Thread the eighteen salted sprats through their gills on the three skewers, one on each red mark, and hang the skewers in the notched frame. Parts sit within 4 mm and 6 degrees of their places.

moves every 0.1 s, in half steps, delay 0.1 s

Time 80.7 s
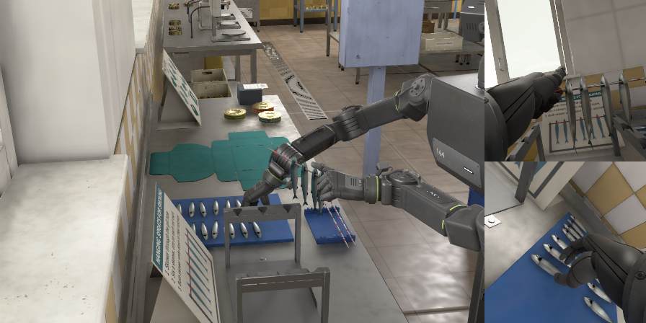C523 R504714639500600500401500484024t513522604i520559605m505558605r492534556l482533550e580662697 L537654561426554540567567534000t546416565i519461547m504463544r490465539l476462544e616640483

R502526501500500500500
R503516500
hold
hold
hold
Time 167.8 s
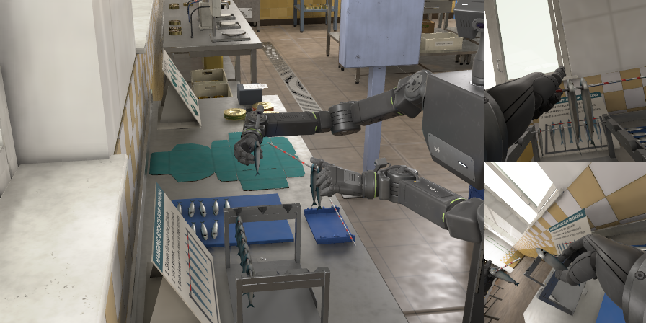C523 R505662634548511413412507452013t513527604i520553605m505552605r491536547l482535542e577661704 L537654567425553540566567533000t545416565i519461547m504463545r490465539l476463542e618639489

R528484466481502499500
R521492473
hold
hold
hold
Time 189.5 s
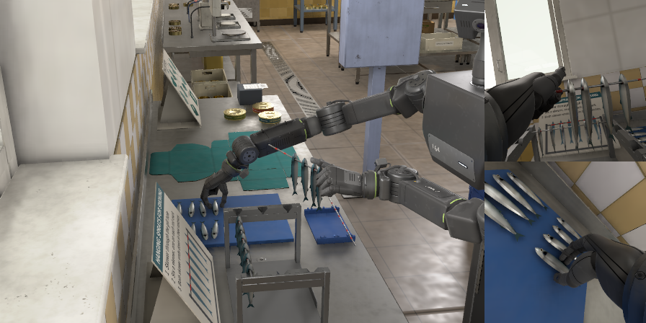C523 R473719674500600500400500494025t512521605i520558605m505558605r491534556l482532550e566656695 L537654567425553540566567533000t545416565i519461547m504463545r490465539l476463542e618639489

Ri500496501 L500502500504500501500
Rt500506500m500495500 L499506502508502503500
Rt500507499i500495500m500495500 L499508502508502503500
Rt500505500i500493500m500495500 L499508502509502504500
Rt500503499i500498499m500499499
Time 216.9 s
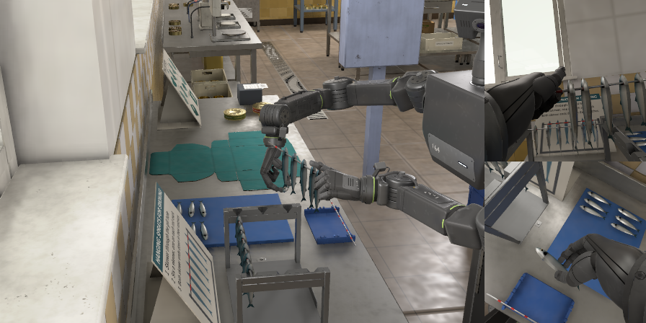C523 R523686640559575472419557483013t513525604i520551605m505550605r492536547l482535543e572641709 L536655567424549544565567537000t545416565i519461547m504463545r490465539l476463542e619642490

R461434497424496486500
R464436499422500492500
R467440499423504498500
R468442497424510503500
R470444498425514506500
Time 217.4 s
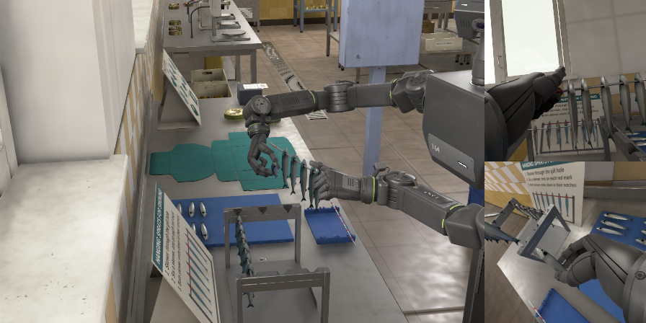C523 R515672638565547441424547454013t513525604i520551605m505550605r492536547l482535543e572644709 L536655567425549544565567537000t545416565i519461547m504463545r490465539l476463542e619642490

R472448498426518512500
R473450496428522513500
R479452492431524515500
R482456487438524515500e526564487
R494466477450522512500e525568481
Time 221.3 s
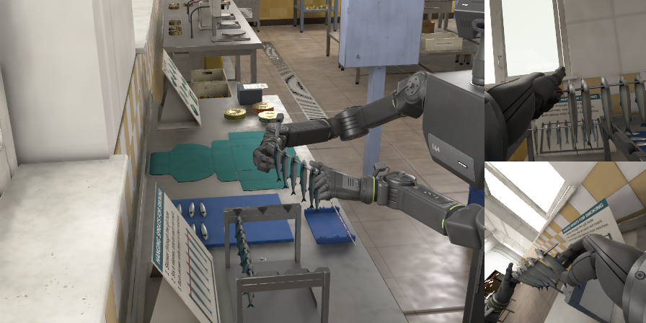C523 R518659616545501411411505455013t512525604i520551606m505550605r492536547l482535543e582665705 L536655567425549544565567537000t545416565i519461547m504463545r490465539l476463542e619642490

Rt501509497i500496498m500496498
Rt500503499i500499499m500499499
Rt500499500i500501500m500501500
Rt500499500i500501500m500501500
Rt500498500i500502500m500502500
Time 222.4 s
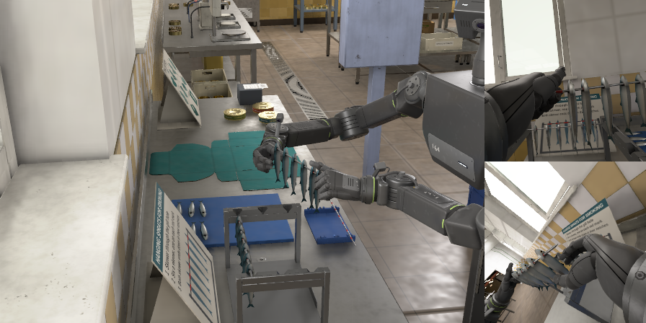C523 R518659616545501411411505455029t512518604i520560605m505559605r492534550l482534545e582665705 L536655567425549544565567537000t545416565i519461547m504463545r490465539l476463542e619642490

R503500502r500500502l501499503
R500500507i500499500
R493500520r500500502
R486500534r500500502l500500501
R478502548505502503500
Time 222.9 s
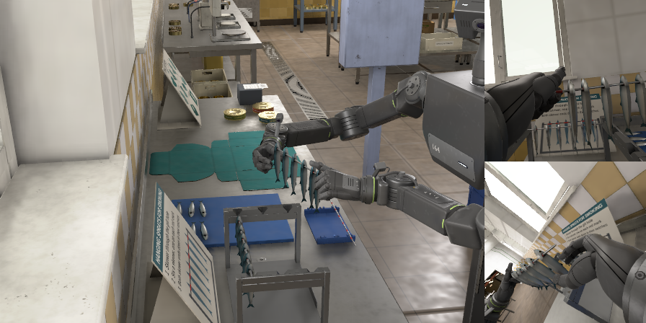C523 R517659617545501411411505455029t513519604i520560605m505560605r492534554l482533549e582665705 L536655567425549544565567537000t545416565i519461547m504463545r490465539l476463542e619642490

R473504557513502509500
R477506547528504519500e492460521 L499498494500502500500
R487504530543506530500 L493500485500504500500
R496504509552508537500 L479502463502510501500
R502500497559508541500 L464502443502514501500
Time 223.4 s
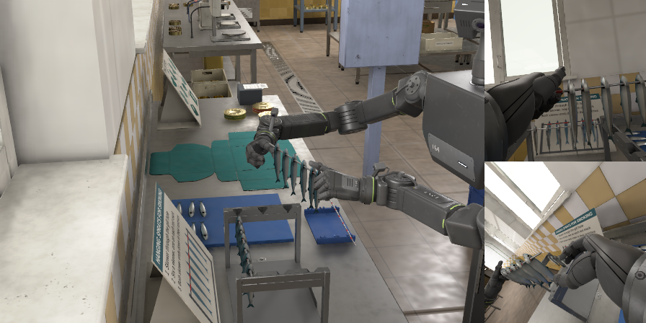C523 R512661626543515411410503457029t513519604i520560605m505560605r492534555l482533550e581660709 L536655567425549544565567536000t545416565i519461547m504463545r490465539l476463542e619642489

R505500489561508545500 L451504424500520503500
R508500486561508545500 L443504411500524503500
R508502486561508545500 L437506405499526502500e529496486
R510502485562508544500 L435504404499526502500e522520496
R510504485564508545500 L434504405499526502500e514562512
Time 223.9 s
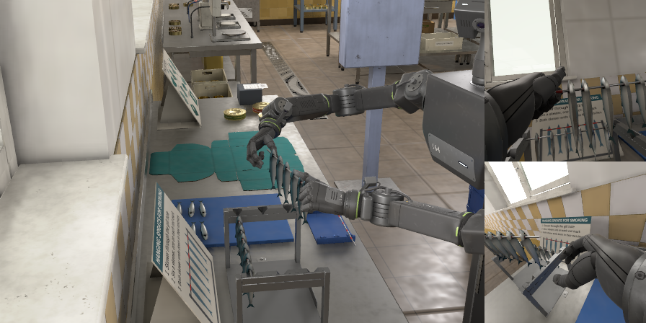C523 R512663625527560425408493461029t513519604i520560605m505560605r492534555l482533550e580647714 L526656553431548554568568527000t545416565i519461547m504463545r490465539l476463542e626640486

R509504484563510546500 L436508407498526499500
R507504483563510546500 L444522412495522497500e496618548
R507504483561510545500 L456536420492516494500e488600552
R506504485560508544500 L474550443487508494500e487566540
R506504485556508542500 L487558469482504495500e491534523
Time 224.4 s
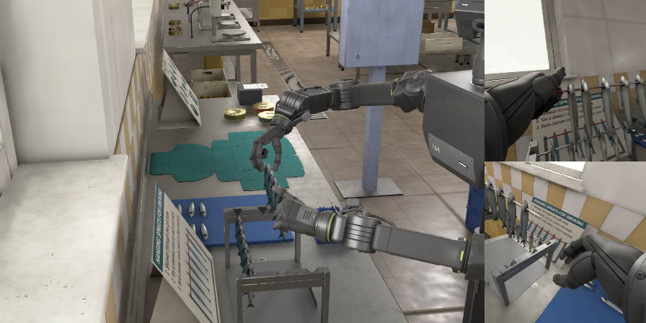C523 R513666623500591458410482461029t513519604i520560605m505560605r492534555l482533550e576643712 L513659537442550564572568513000t545416565i519461547m504463545r490465539l476463542e627656491

R505502489546508535500 L498562489479500495500
R506502492533506526500 L501560498477500494500
R503500495520504517500 L503550502482500495500
L503536502486500495500
hold
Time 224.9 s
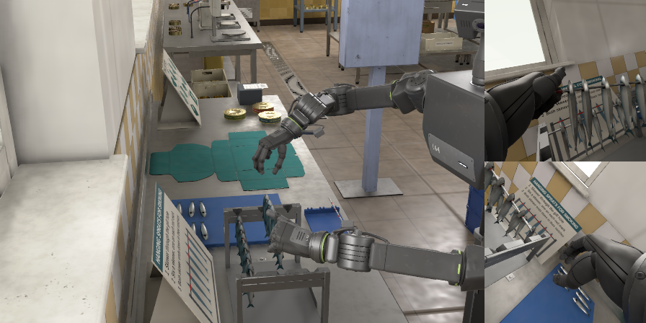C523 R513667621478597487412475459029t513519604i520560605m505560605r492534555l482533550e571646706 L512671533445561557575566502000t545416565i519461547m504463545r490465539l476463542e626660494

L503508500
hold
hold
hold
hold
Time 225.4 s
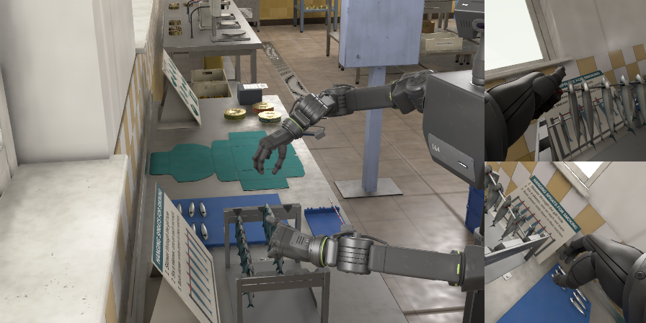C523 R513667621477597488413474459029t513519604i520560605m505560605r492534555l482533550e570646706 L512674533446563555576565500000t545416565i519461547m504463545r490465539l476463542e626660494

hold
R503500502 L502498504
L502496504
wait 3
Ri500501500
Rt500497501i500505501m500497498
Rt500488502i498514502m499486489
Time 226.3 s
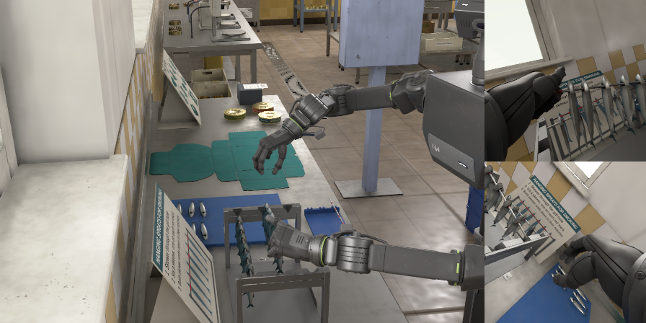C523 R513667621477597488413474459029t513518604i520560606m505560605r492534555l482533550e571646706 L512674533446563555576565500000t545416565i519461547m504463545r490465539l476463542e625659494

Rt500479500i495522500m499478474
Rt500476498i494522497m500481467
Rt500482497i495514496m501492475
Rm501499484
Rt500497499m500500493
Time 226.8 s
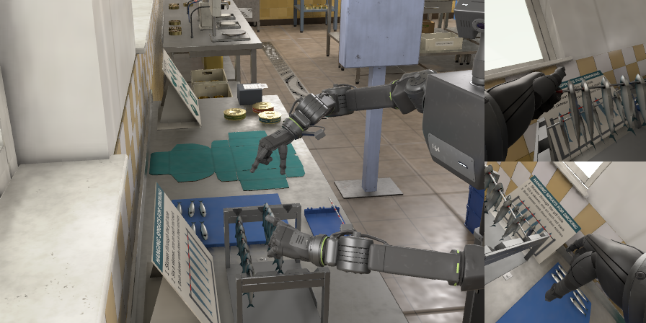C523 R513667621477597488413474459058t513491604i513587604m505536568r492534555l482533550e571646706 L512674533446563555576565500000t545416565i519461547m504463545r490465539l476463542e625659494

Rm500500496
hold
Rt500507501i500490502
Rt500513501i500485502 L502502501500498500500
Rt500515501i500483501 L503508500
Rt500513500i500487500 L501514498
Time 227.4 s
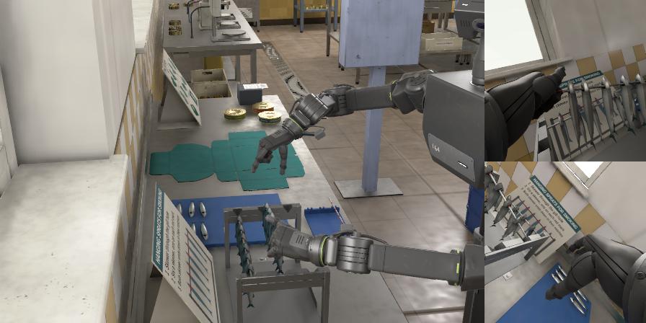C523 R513667621477597488413474459049t513497604i513579605m505537562r492534555l482533550e571646706 L512674533446563555576565500000t545416565i519461547m504463545r490465539l476463542e625659494

Rt500513500i500488500 L501518498502498501500
R503498500t500513500i500488500 L501520498
R503498492t500511500i500488500 L501520498
R505496472498504499500t500509500i500495500 L503520500498498499500
R504494449497506498500t500509500i500495500 L503516500498498496500
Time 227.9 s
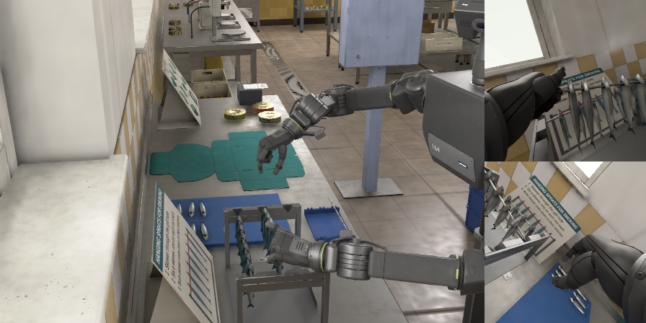C523 R513667621477597488413474459018t513517605i513559605m505537562r492534555l482533550e570646706 L511678533445563555576565501000t545416565i519461547m504463545r490465539l476463542e626663495

R506492421494510498500t500502499i500496499e452516430 L504512501495498494500
R508490401492514497500t501505498i501490498m500500498r500500498l500500499e440498414 L504506501494498491500
R510486388491516499500t499500500i499500500m500500501r500500501l500500501e433476407 L503502502492500490500
R509486382491516499500t500503500i500498500m500500499r499500500l500501500e432458399 L504502501491498489500
R509486382491516499500t499499501i499503501m500500501r500500501l500500501e437450398 L506502502489500488500
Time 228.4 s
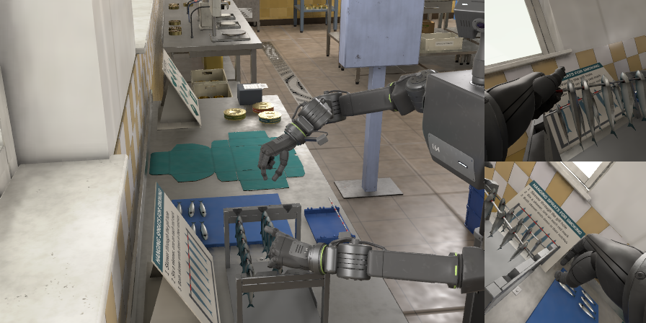C523 R513666606478597486409474466006t513525604i513550604m505536562r492534554l482533550e561647693 L511680533447567552578562500000t545416565i519461547m504463545r490465539l476463542e625659494

R508486384490516498500t500501500i500499500e445444391 L507500500488498486500
R510484385490516498500t501505499i501494499m500500499r500500499l500500499e452432391 L504500501489498488500
R510484385490516498500t500501500i500501500m500500501r500499500l501500500e460424387 L505500496489498488500
R510486385491516499500e469422383 L505500496492498490500
R508486384491516499500m500500501r500500501e480432381 L506498499493500493500
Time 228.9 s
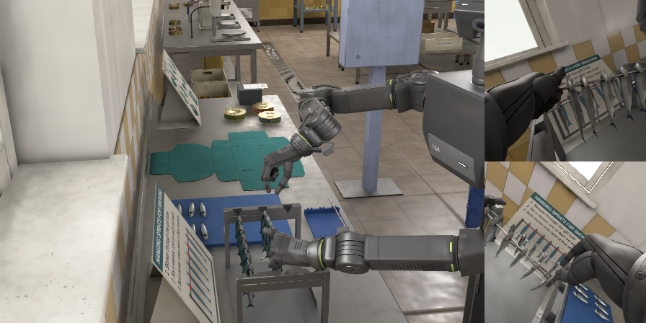C523 R515664582478596482406475478003t513528604i514549605m505536562r492534555l482533550e550636671 L512681533452575546583555497000t545416565i519461547m504463545r490465539l476463542e621645489

R508486384491516499500e491440377 L504498501
R510488388490514498500e503438377 L503498502497500498500
R512492396491512499500e510442385 L503498502
R511498408493510500500e516446397
R509504424e519458413
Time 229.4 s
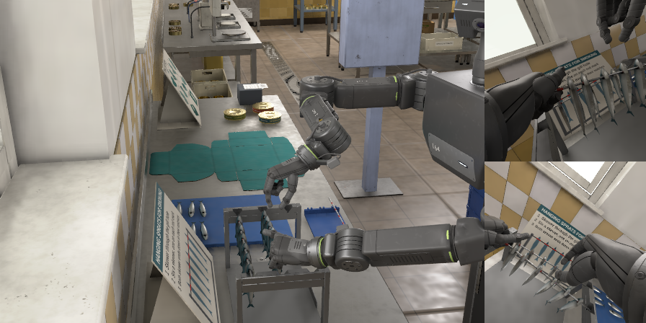C523 R516662559478595479404475490006t513526604i513553605m505537563r492534556l483533550e548622647 L512682532455577544585552495000t545416565i519461547m504463545r490465539l476463542e619638489

R509510435e521464424
R509514445e520478436
R509514452e519488445
R508512464
R506508475
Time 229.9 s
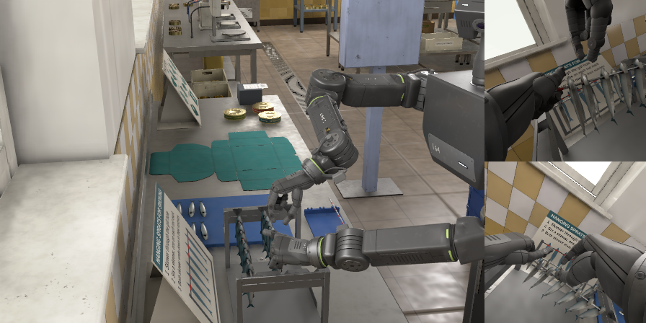C523 R517664545477595478403475493006t513526604i513553605m505537563r492534556l483533550e552615632 L512682532455578544585552495000t545416565i519461547m504463545r490465539l476463542e619638488

R505504486
hold
hold
hold
hold
hold
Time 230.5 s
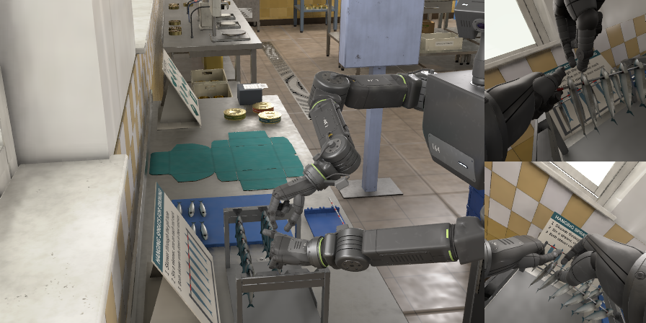C523 R518665541477595478403475493006t513526604i513553605m505537563r492534556l483533550e553616628 L512682532455578544585552495000t545416565i519461547m504463545r490465539l476463542e619638488

hold
R501498506 L503496507
hold
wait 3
R500506503
R497514500
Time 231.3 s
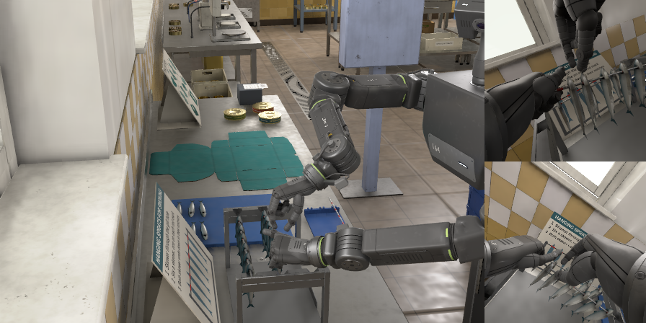C523 R518665541477595478403475493006t513526604i513553605m505537563r492534556l483533550e553616628 L513682532455578544585552495000t545416565i519461547m504463545r490465539l476463542e619638488

R496524499
R492530497
R492534497
R493534495
R495528497
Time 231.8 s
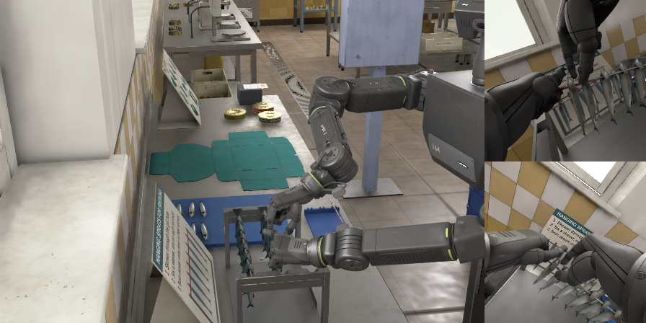C523 R516671540477595478403475493006t513526604i513553605m505537563r492534556l483533550e553619627 L512682532455578544585552495000t545416565i519461547m504463545r490465539l476463542e619637488

R497520498
R498512499
hold
hold
hold
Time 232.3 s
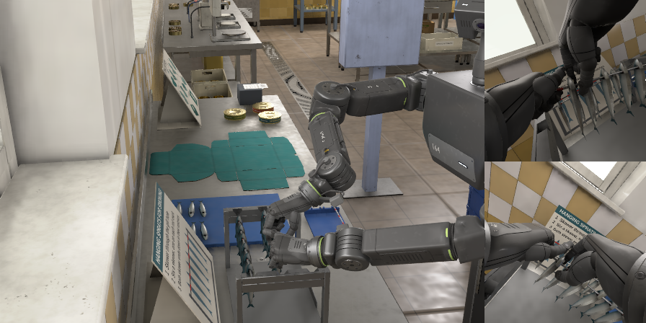C523 R515674539477595478403475493006t513526604i513553605m505537563r492534556l483533550e554622625 L512682532455578544585552495000t545416565i519461547m504463545r490465539l476463542e619637488

Rt500502500i500498500
R502498504t500504500i500496500
Rt500504500
Rt500504500i501496500
Rt500504500i501496500
